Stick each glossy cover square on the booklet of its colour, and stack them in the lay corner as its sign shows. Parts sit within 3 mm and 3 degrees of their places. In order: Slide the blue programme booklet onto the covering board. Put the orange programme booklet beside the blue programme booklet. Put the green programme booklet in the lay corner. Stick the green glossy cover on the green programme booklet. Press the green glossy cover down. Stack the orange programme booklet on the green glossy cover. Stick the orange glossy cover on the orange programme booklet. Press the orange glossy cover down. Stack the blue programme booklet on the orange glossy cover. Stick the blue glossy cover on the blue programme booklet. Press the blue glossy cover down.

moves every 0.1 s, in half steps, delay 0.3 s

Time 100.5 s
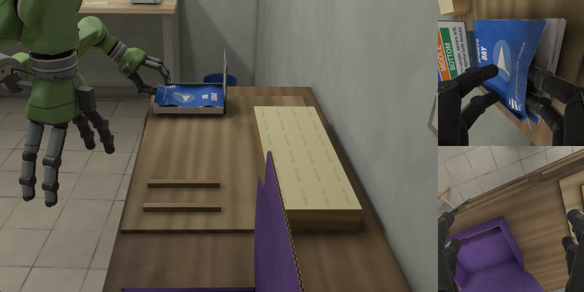C530 R445595395500600500534500594126t518426647i518574647m482574647r482426647e373557407 L455640581577564502436577499029t519522647i518477647m482478647r482523646e363606518

L482496497
hold
hold
hold
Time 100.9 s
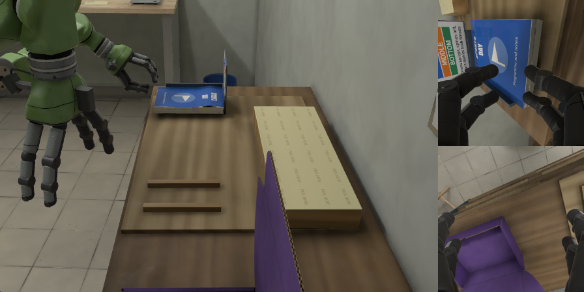C530 R445595395500600500534500594126t518426647i518574647m482574647r482426647e373557407 L447637581577564502436577499029t519522647i518477647m482477647r482523646e360606514

hold
L496498499
L496498501
hold
hold
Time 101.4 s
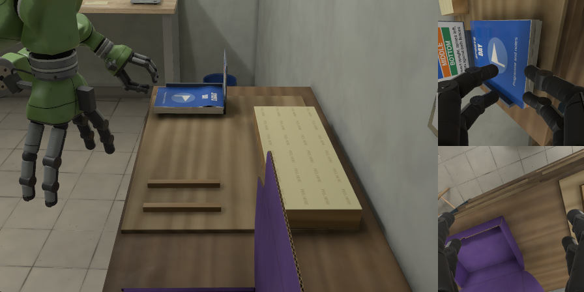C530 R445595395500600500534500594126t518426647i518574647m482574647r482426647e373557407 L447638581577564502436577499029t519522647i518477647m482477647r482523646e360606514

L498500500
hold
L504498499
L520498499
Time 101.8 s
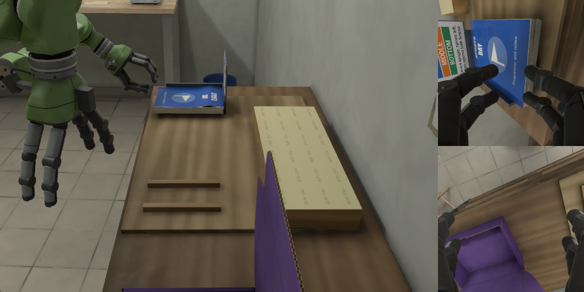C530 R445595395500600500534500594126t518426647i518574647m482574647r482426647e373557407 L446638581577564502436577499029t519522647i518477647m482477647r482523646e360606514

L540502500
L562506501
L575512501
L575518501
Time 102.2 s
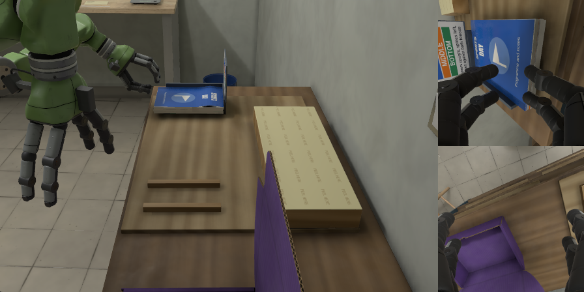C530 R445595395500600500534500594126t518426647i518574647m482574647r482426647e373557407 L450638581577564502436577499029t519522647i518477647m482477647r482523646e360606515

L569520500
L567514500
L567506498
L571504499
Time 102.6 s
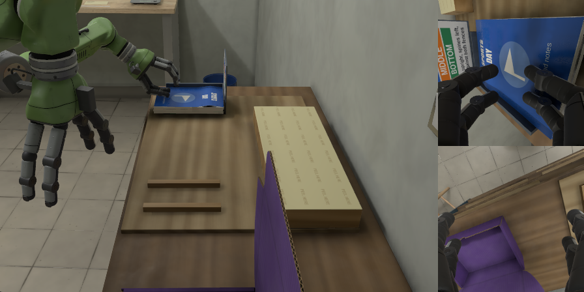C530 R445595395500600500534500594126t518426647i518574647m482574647r482426647e373557407 L465642581576565501435576499029t519522647i518477647m482477647r482523646e367606521

L575504499r500503501
L577504502r500504501
L569504500r500505502
L553504500
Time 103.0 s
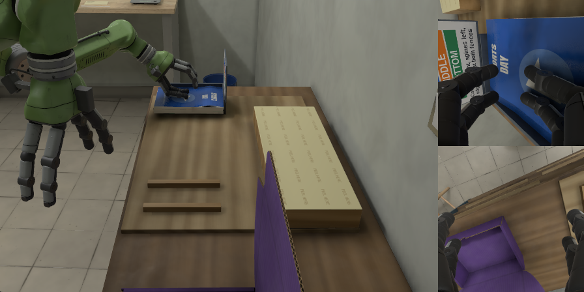C530 R445595395500600500534500594126t518426647i518574647m482574647r482426647e373557407 L480642582576565502435576499029t519522647i518477647m482477647r482520646e375605526

L533504499t500502501r500506502
L514506498
Lt500501500
Lr500506501
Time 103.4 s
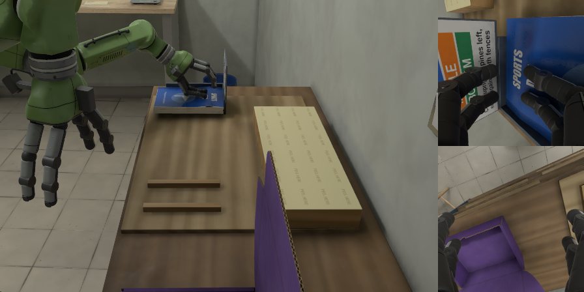C530 R445595395500600500534500594126t518426647i518574647m482574647r482426647e373557407 L493642582576565502435576499029t519522646i518477647m482477647r482521647e385602532

hold
L496502499t500504500i500496500m500496500r500510500
L492496497t500509500i500490500m500491500r500517500
L487486492498500500500t500514500i500485500m500486500r500525499
L479470481497500504500t500517500i500483500m500483500r500532498
L473456465499500508500t500518500i500482500m500481500r500535496
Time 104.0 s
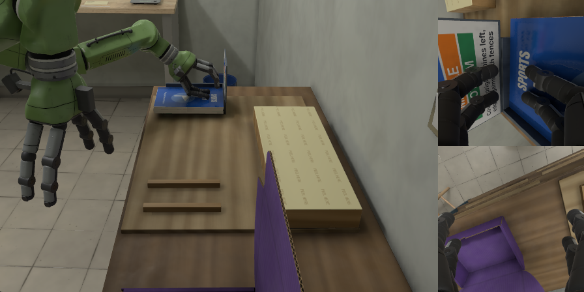C530 R445595395500600500534500594126t518426647i518574647m482574647r482426647e373557407 L494642582576565502435576499031t519524647i518477647m482477647r482522647e386601532

L472442447500500512500t500516500i500483500m500482500r500533494
L474436431500500516500r500508500
L478434422499500520500r500493502
L480434416499500522500r500487504
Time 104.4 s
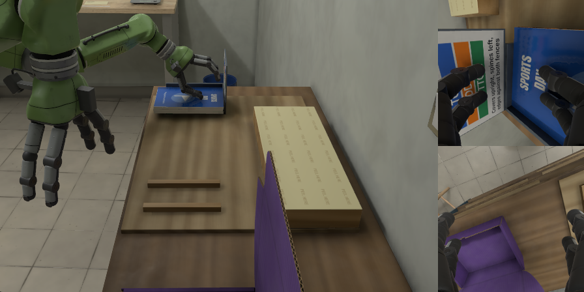C530 R445595395500600500534500594126t518426647i518574647m482574647r482426647e373557407 L491637578574567501433574499067t519542647i518459647m482459647r482552646e384601530

L481436412498500524500r500490502
L480438416498500524500
L481444424499502522500
L483452437499502518500
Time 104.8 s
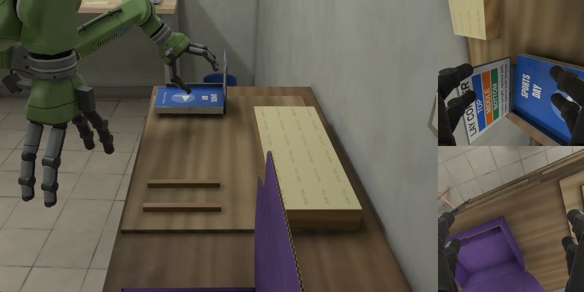C530 R445595395500600500534500594126t518426647i518574647m482574647r482426647e373557407 L487624563565576502424565498089t519552647i518448647m482447647r482558646e382596523

L487466455498500514500
L490478472499500508500
L496490487
L497496495
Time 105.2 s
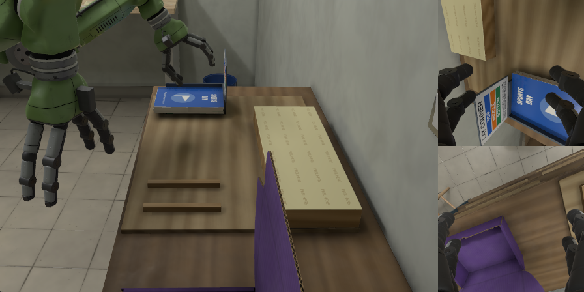C530 R445595395500600500534500594126t518426647i518574647m482574647r482426647e373557407 L483614548553585502415553498089t519553647i518447647m482447647r482553646e384590519

hold
hold
hold
hold
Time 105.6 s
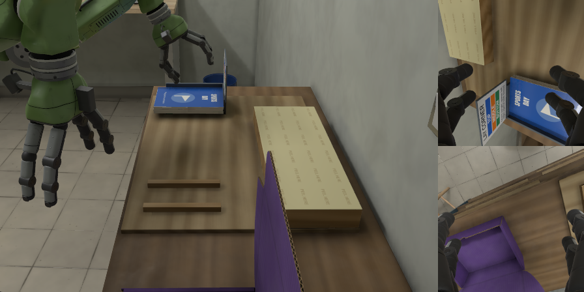C530 R445595395500600500534500594126t518426647i518574647m482574647r482426647e373557407 L482611544550587501413550498089t519553647i518447647m482447647r482553646e384588519

hold
hold
hold
hold
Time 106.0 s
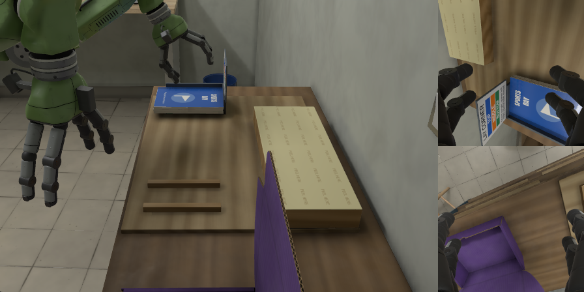C530 R445595395500600500534500594126t518426647i518574647m482574647r482426647e373557407 L482611544550587501413550498089t519553647i518447647m482447647r482553646e384588519

hold
hold
hold
hold
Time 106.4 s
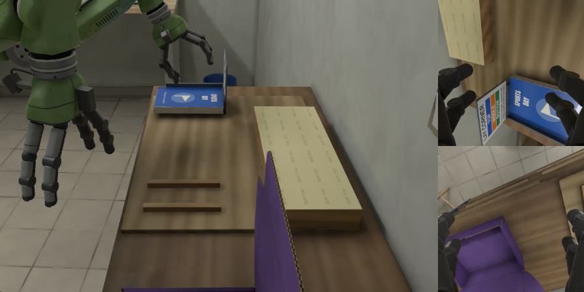C530 R445595395500600500534500594126t518426647i518574647m482574647r482426647e373557407 L482611544550587501413550498089t519553647i518447647m482447647r482553646e384588519

done
